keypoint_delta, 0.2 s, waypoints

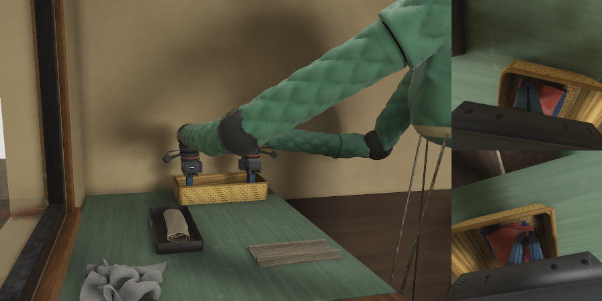R 96 432 1553, 0 100 0, 22 0 -97, 10. L -128 432 1499, 0 100 0, -23 0 97, 2. Base. Camera 467, 0 18 98, 100 -1 0

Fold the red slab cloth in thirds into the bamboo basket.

R500500503496500515502500486 L499501504498499512503499490 B500500500
